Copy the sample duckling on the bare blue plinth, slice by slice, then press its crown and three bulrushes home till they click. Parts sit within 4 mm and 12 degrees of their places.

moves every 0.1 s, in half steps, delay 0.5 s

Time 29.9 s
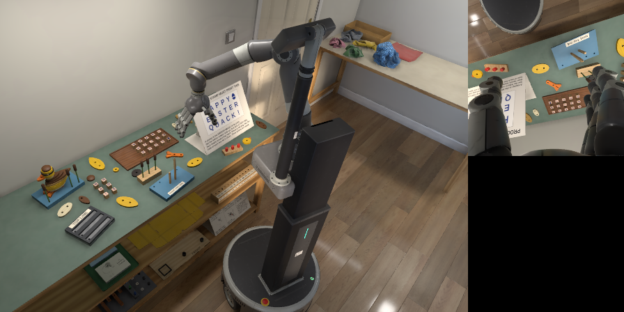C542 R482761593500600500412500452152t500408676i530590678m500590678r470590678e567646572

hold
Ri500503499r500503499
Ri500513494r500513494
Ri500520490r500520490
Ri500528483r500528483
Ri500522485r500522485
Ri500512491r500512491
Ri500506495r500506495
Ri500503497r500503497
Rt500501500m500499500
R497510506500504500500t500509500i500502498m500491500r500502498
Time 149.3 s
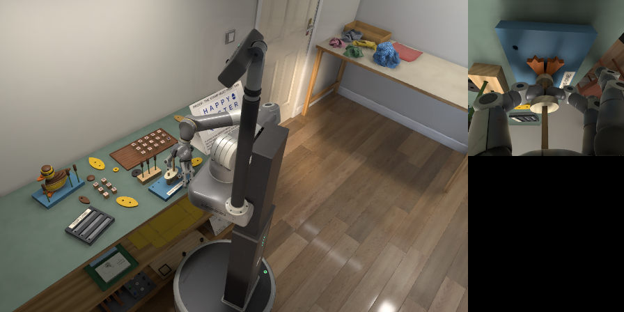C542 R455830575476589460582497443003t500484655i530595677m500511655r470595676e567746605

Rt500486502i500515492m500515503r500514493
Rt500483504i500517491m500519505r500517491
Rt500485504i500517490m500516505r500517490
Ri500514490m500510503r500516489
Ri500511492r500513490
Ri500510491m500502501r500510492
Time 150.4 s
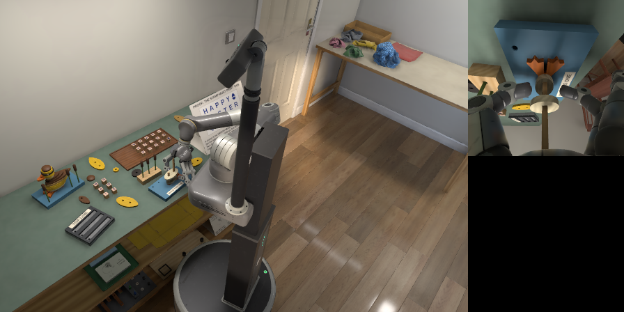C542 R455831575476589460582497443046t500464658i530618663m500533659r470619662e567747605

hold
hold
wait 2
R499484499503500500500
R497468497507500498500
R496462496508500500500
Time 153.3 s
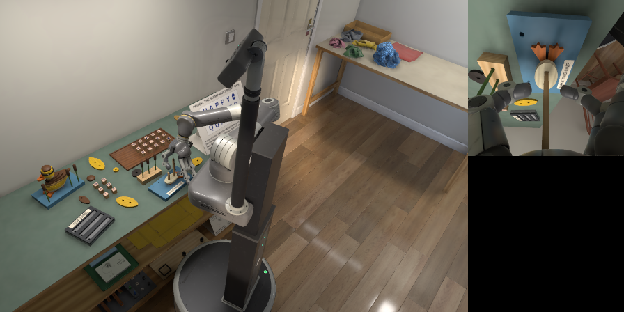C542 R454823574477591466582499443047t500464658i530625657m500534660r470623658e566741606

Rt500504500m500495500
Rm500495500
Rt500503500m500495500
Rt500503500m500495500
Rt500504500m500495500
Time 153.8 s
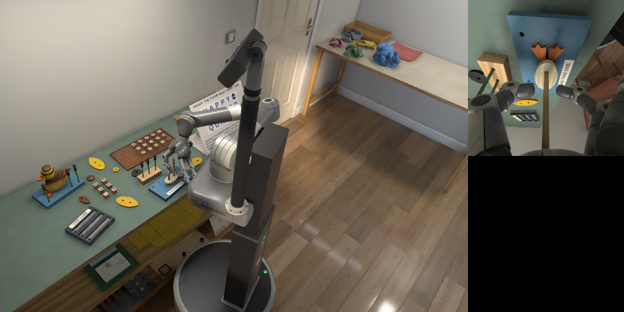C542 R454823574477591466582499443032t500470658i530625657m500526660r470623658e566741606

Rt500504500m500495500
Rt500504500m500495500
Rt500505499m500495500
Rt500505499m500495500
Rt500505500m500499500
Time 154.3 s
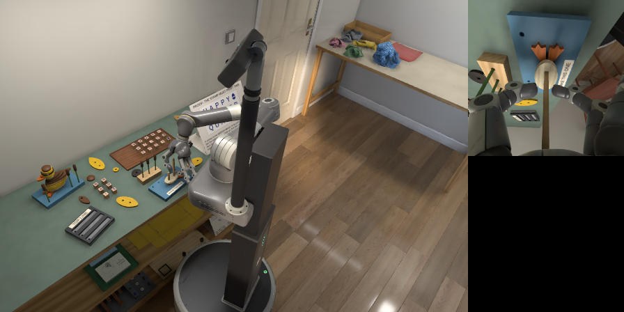C542 R454823574477591466582499443021t500474658i530625657m500519660r470623658e566741606

Rt500504500m500501500
Rt500504500
Rt500505500
Rt500505500
Rt500500499m500499499
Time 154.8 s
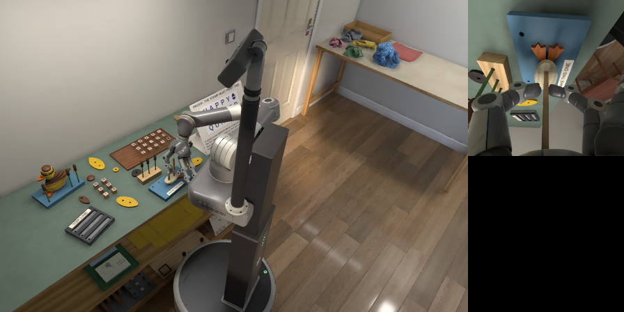C542 R454823574477591466582499443009t500480658i530625657m500513660r470623659e566741606

Rt500503497i500498502m500491496r500499500
R501500499t500508494i500494505m500484491r500496503
Rt500512493i500493506m500480488r500493506
Ri500492506r500493505
Rt500512493i500492506m500481489r500495504
Ri500492506r500495503
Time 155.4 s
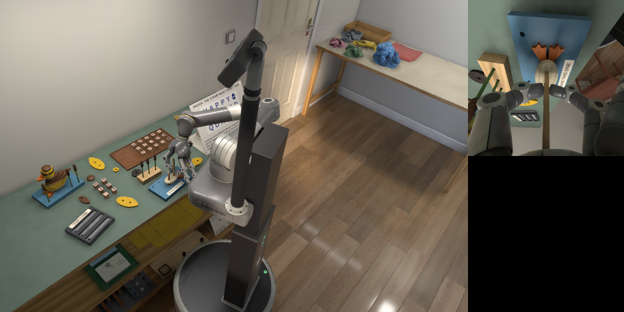C542 R454823574477591466582499443006t500486658i530625657m500514660r470623659e566741607

Ri500492505r500494504
Ri500492505
Ri500492505r500494503
Ri500492505
Rt500506497i500498501m500490495r500499500
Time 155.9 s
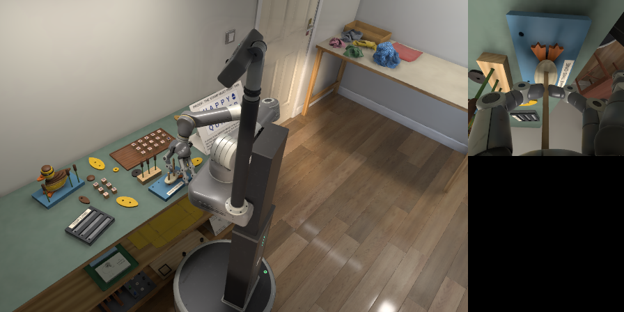C542 R454823574477591466582499443002t500486657i530615665m500511659r470612667e566741606

Rt500500499i500504497m500499500r500504498
Rt500498500m500501500
Rt500497500m500502500
Rt500496499m500503499
Rt500492500i500505497m500508500r500505497
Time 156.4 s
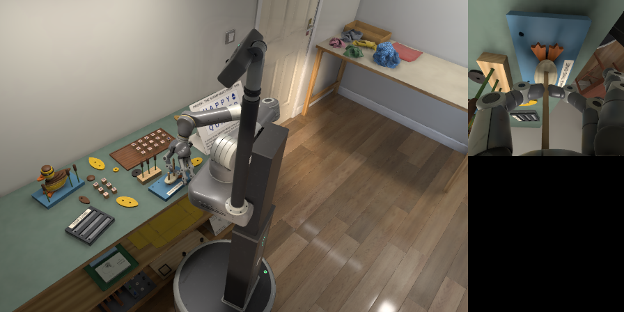C542 R454823574477591466582499443002t500486657i530604672m500511660r470603672e566741607

Rt500485501i500511493m500517500r500511492
Rt500482501i500512491m500519500r500511492
Ri500511492m500514500r500506495
Ri500507494r500505496
Ri500505496r500506495
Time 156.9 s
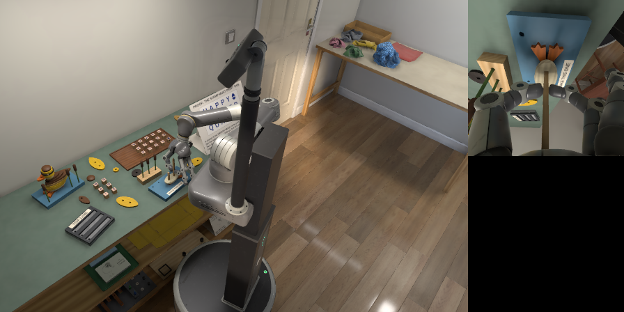C542 R454823574477591466582499443008t500483658i530607670m500514660r470608670e566741606

Rr500506495
Ri500504496
Ri500502498
hold
Ri500503497r500501499
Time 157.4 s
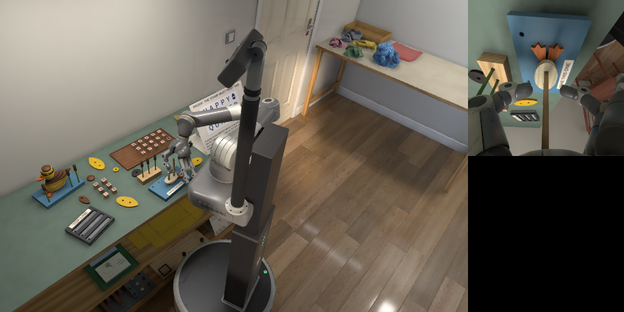C542 R454823574477591466582499443046t500465658i530623659m500534660r470619662e566741606

hold
R500486500t500500501m500501501
R500464500r500502498
R500440500500502500500r500502498e508472497
R501420501500504500500
R503408503501512499500e512458490
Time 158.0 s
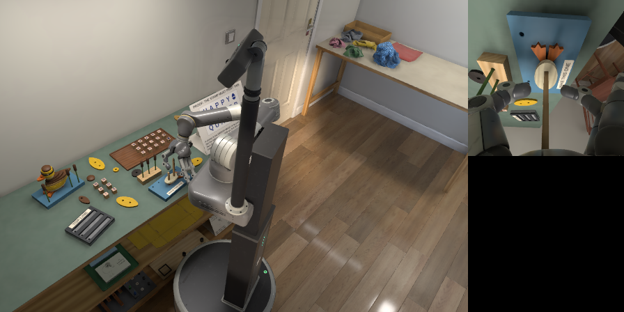C542 R454823574477591466582499443048t500463658i530622659m500535660r470624658e566741606

R506402508504526496500e521456484
R509418514506540494500r500503497e525458480
R512448517505552491500e525464480
R512474520505558491500e521470481
R512488522505560489500e511474488
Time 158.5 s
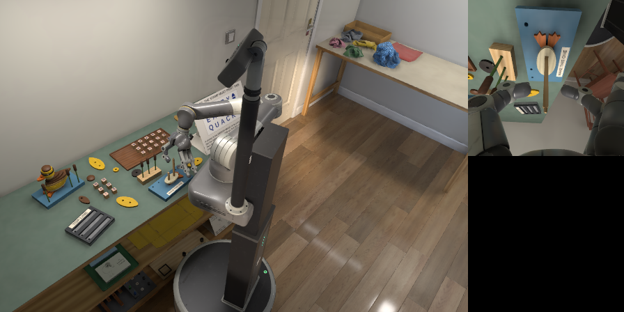C542 R454808575476591467581499441049t500463659i530622659m500535661r470623659e568734606

R512494522504560487500e504478496
R510498521504560487500e497476500
R512498522503560489500e490470499
R512498522501560487500e485472505
R512500522498560487500e476480508
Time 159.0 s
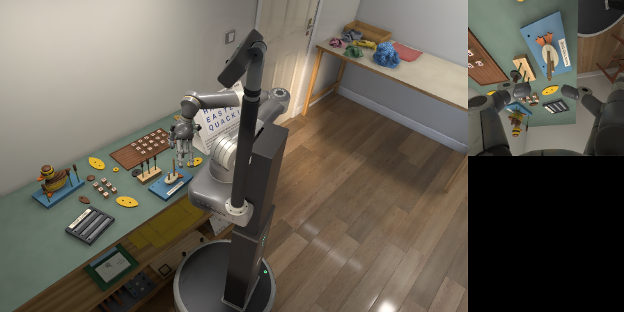C542 R457792579472595484547499412049t500463659i530622659m500535661r470622659e574724601

R511502524497560486500e476482511
R511504524495560487500e476486511
R511506524495560487500e478490512
R512508522494560489500e482496510
R511512524493560490500e486502509
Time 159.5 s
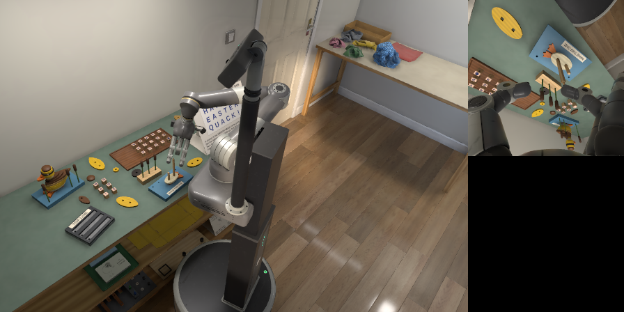C542 R460792586480598500490498401049t500463659i530622659m500535661r470622659e572717600

R512514525491560492500e490510507
R512516525491560492500e499516507
R513520524493560496500e503522503
R513522524496562499500e513526498
R512526525499562499500e511530500
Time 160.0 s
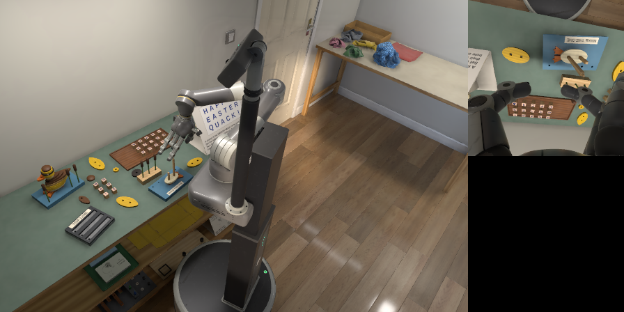C542 R464793593492600503436497423049t500463659i530622659m500535661r470622659e567714603

R513530524499560499500e516534498
R513536524500560500500e514538497
R513546524501562499500e511544500
R513554524501562499500
R512562525501560501500
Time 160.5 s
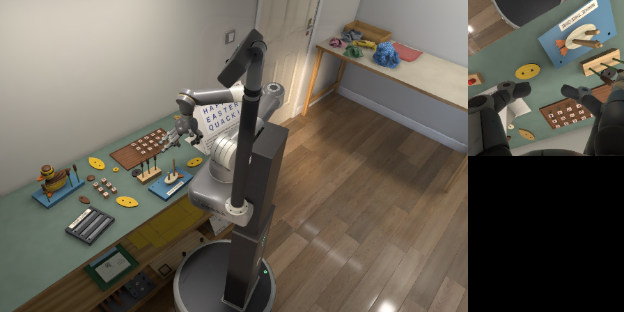C542 R467799600497600499404497472049t500463659i530622659m500535661r470622659e567719604

R512564522501558501500e513556495
R512560520500554500500e508558494
R510552518501546499500e504546496
R507544515503536500500e506536494
R506532511503526500500e506532494
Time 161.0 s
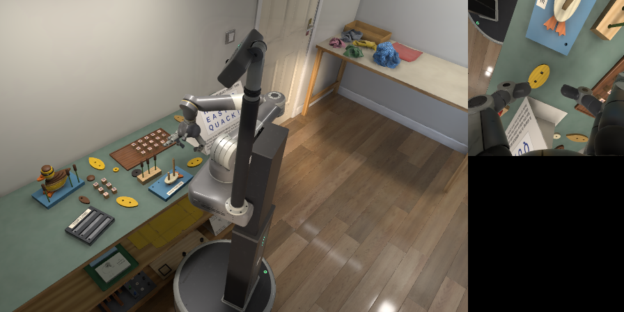C542 R471811606498600500405498531049t500463659i530622659m500535661r470622659e570731604

R504520507501518501500e501518496
R503512503500510500500e499508499
hold
hold
hold
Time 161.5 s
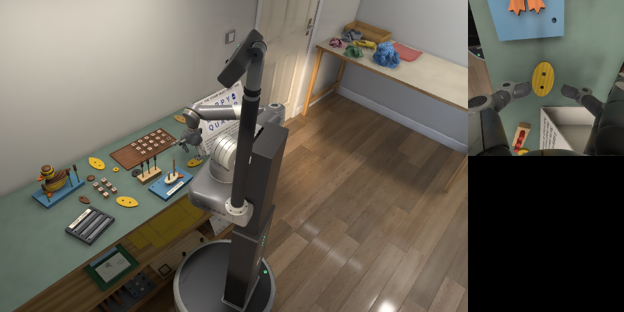C542 R474826612498600502428497569049t500463659i530622659m500535661r470622659e573744602

R504524498
R508550500501502501500
R506552500e501518496
R503542500e497496503
R500528500e494488506
R500516500e496490504
